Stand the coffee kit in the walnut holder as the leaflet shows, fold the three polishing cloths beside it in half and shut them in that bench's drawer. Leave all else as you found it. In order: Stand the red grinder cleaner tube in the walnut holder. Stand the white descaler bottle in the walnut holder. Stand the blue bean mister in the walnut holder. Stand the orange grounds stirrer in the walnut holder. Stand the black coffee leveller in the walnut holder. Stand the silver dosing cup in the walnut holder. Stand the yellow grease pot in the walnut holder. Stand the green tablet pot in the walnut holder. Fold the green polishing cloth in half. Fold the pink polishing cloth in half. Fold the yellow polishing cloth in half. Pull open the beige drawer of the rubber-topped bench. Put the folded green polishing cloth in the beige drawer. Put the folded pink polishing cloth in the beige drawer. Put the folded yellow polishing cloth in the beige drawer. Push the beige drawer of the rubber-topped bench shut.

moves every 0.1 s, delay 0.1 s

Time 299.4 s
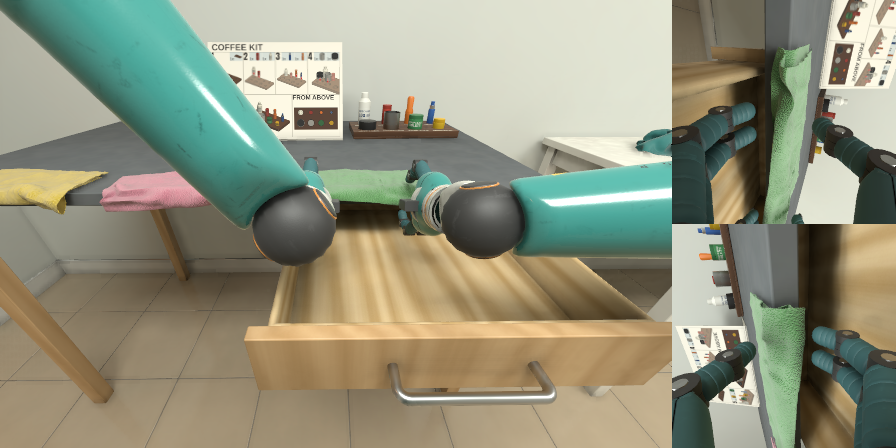C532 R534552362499534594500594466049t500466645i512532647m488532647e595506270 L491552355499534594499406534049t500534645i512467647m488468646e451469289 E500532

R500500508 L500499512
R500500507 L499500510
R500500505 L500501507
L500501504
R500500501
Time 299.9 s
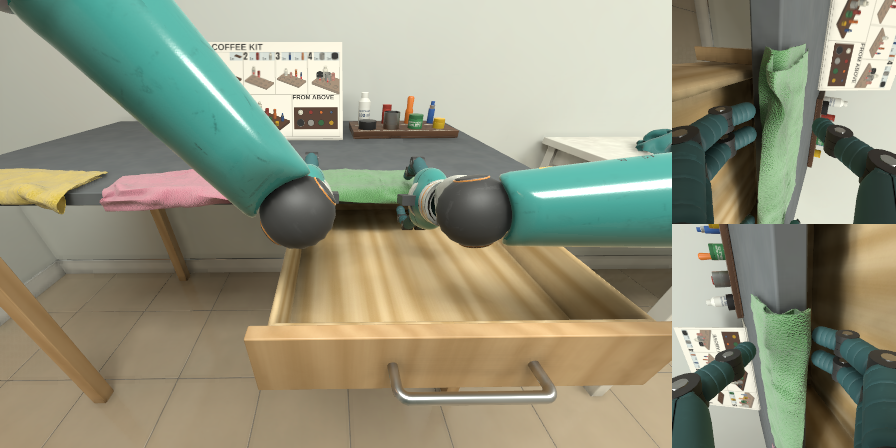C532 R534552366499534594500594466049t500466645i512532647m488532647e594506271 L491551361499534594499406534049t500534645i512467647m488468646e451471289 E500532

hold
hold
R500499499 Li500501500
Rt500505499i500496499m500496499 L500499499t500495499i500504499m500503499
R500499499t500503500i500497500m500497500 Lt500497500i500504500m500503500
R500498499 L500499499t500496500i500505500m500504500
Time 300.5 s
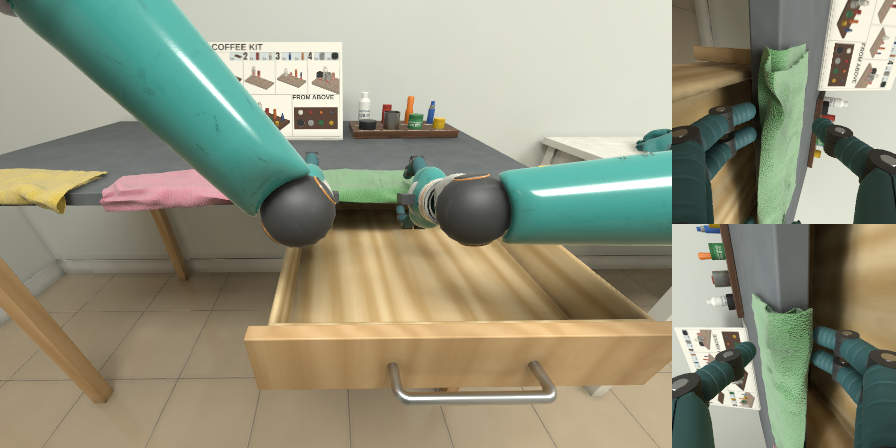C532 R534552366499534594500594466047t500467645i512532646m488532646e594506272 L491551361499534594499406534047t500533645i512468647m488468646e451471289 E500532

R500498499t500510498i500492499m500492499 L500499499t500496501i500505500m500504501
R500498499t500504500i500495500m500495500 L500499499t500496500i500505500m500504500
R500499499t500504500i500496500m500496500 L500499499t500495500i500505500m500504500
R500499499t500502502i500496501m500496501 Lt500495500i500505500m500505500
R500498499t500503501 L500499499t500495500i500505500
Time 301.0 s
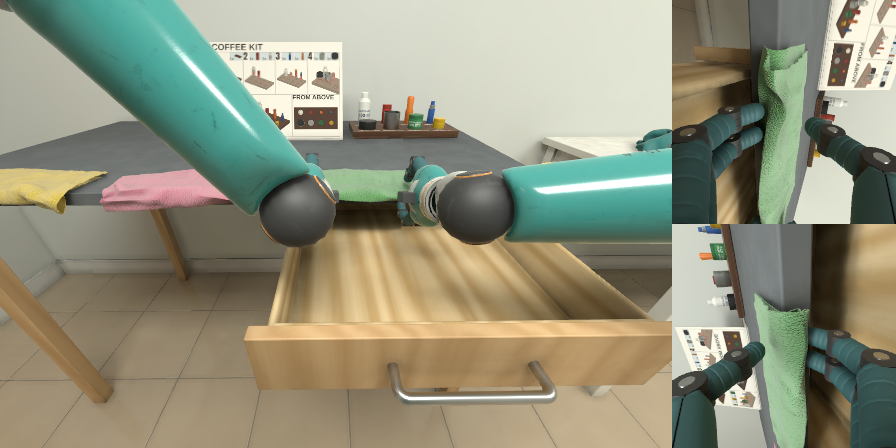C532 R534551365499534594500594466033t500475645i512525646m488525646e594505271 L491551361499534594499406534035t500526645i512476647m488474646e450470289 E500532

R500498499t500504500i500495500m500495500 Lt500495500i500505500m500504500
R500498499t500506500i500495500m500495500 L500499499t500495500i500505500m500505500
R500499498i500495500m500495500 Lt500495500i500505500
R500499499t500505500i500495500m500495500 L500499498t500495500i500505500m500505500
R500499499t500505500i500495500m500495500 Lt500495500i500505500m500505500
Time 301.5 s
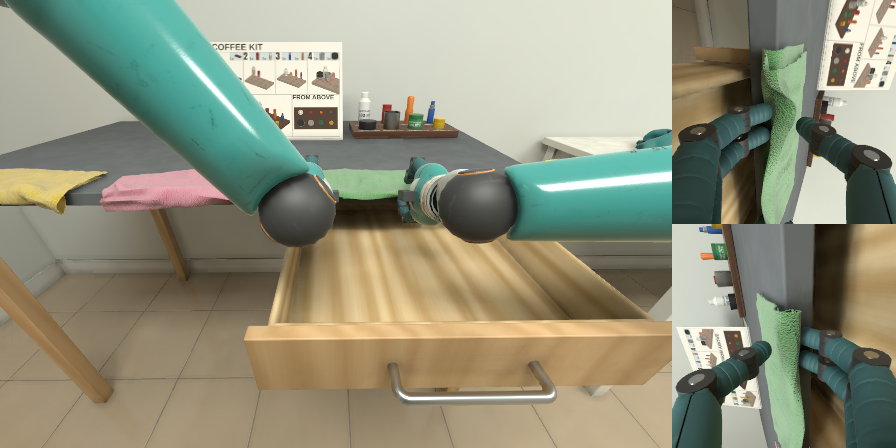C532 R534550365499534594500594466020t500481646i512518647m488518647e595505271 L491550360499534594499406534020t500519645i512483647m488480646e450470289 E500532

R500498499t500505500i500495500m500495500 Lt500495500i500505500m500505500
R500498499t500505500i500495500m500495500 L500499499t500495500i500505500m500505500
R501498499t500505500i500495500m500494500 Lt500495500i500505500m500505500
R501498499t500505500i500494500m500494500 Lt500495500i500505500m500505500
Rt500506500i500494500m500494500 Lt500495500i500505500m500505500
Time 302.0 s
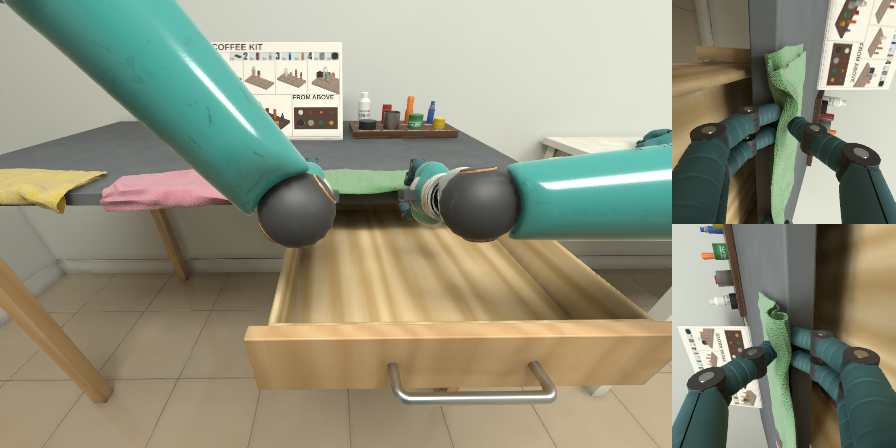C532 R534549364499534594501594466007t500488646i512512647m488512647e595504271 L491550360499534594499406534005t500511645i512490647m488487647e450469289 E500532

Rt500506499i500494499m500493499 Lt500495500i500506500m500505500
Rt500502499i500493499m500492499 Lt500495500i500506500m500505500
Ri500492499m500491498 Lt500494499i500507499m500506500
Ri500492499m500492498 Lt500498499i500507498m500507499
Rt500510496i500493496m500491496 L500500499i500505498m500508499
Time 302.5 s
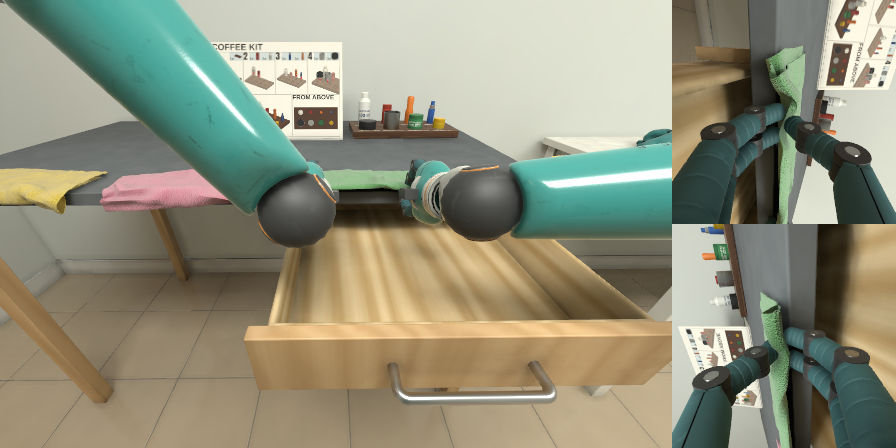C532 R535549364499534594500594466001t500489647i512507648m488507648e595504271 L491550360499534594499406534000t500509647i512493649m488491648e450469289 E500532

Rt500520491i500486493m500485493 Lt500489495i500510496m500508496
Rt500528485i500480489m500479489 Lt500479490i500516492m500514493
Rt500528485i500479489m500478488 Lt500471484i500522488m500520489
Lt500471483i500523487m500521488
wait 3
R500495499498500500500 L500495499498500500500
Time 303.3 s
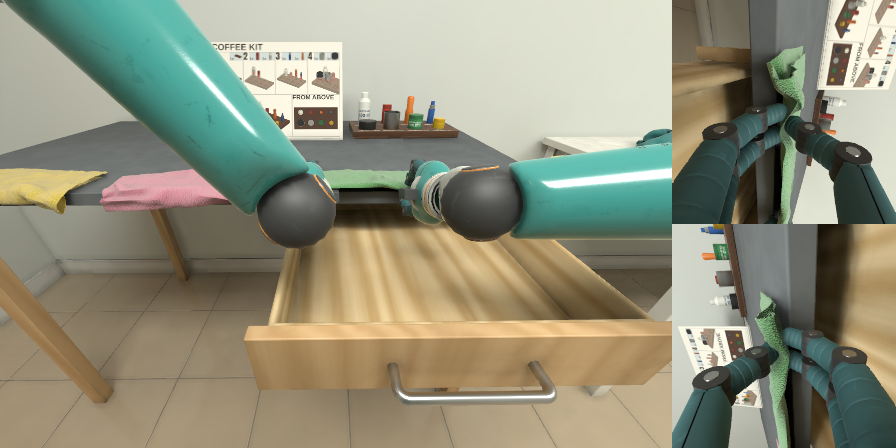C532 R534549364499534594500594466000t500490646i512506648m488506648e595504271 L491550359499534594499406534000t500508647i512495648m488493648e450469289 E500532

R500490497496500500500 L500490497497500500500e500484500
R500484495495500500500 L500485496495500500500
R500482494494500500500 L500483494493500500500
R501480494493500500500 L500480493492500500500
R501479493492500500500 L501479493492500500500
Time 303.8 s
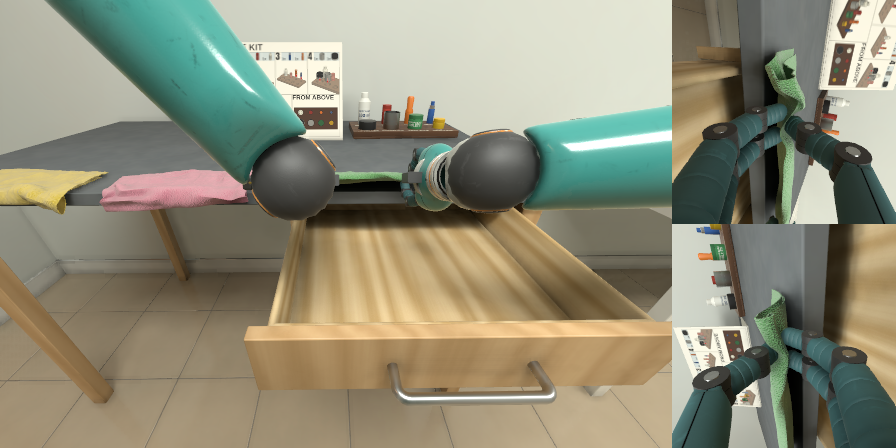C532 R534543362499541591500591459000t500490646i512506648m488506648e598499273 L491544358499541591499409541000t500508647i512495648m488493648e448461289 E500532

R502478491492500500500 L501478492492499500500
R502478490491500499500 L502478490492499500500e496470495
R504480488491500499500t500527485 L504480487492500500500e498471494
R507481487492500500500 L507481486491500500500e499474493
R513484488492500500500 L513484488491500500500e504479494
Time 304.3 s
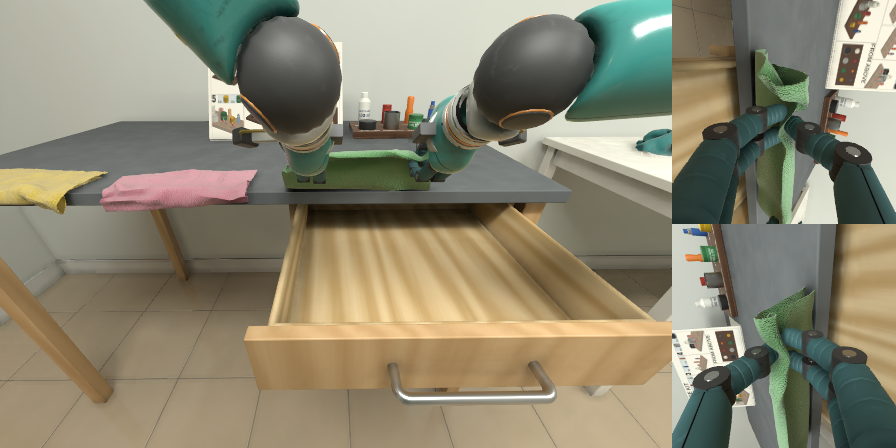C532 R536532356499554584501584446000t500490646i512506648m488507648e602487274 L492533352499554584499416554000t500508647i512495648m488493648e446445287 E500532

R519487491492500500500 L519487491493500500500e510484495
R524494495494500500500 L524494496494500500500e516495497
R528497500496500500500 L528497501496500500500e520501498
R528500502497500500500 L528500502497500500500e521505499
R526504502497500500500 L526503501497500500500e519508500
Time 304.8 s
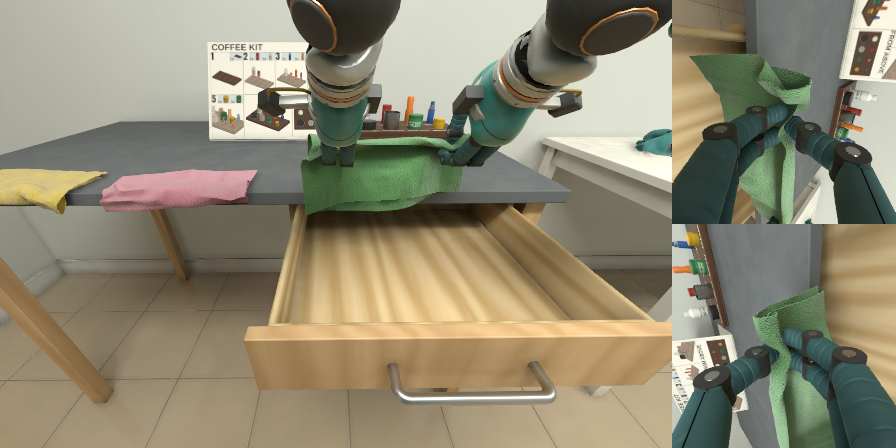C532 R546526353499564577501577436000t500490646i512506648m488507648e611479270 L502528348499564577499423564000t500508647i512495648m488493648e452439284 E500532

R522501502498500500500 L521500502e516506499
R517500502 L517500502499500499500e513505498
R513501501499500500500 L513502501
R509500501499500500500 L509501501499500500500
R505501500
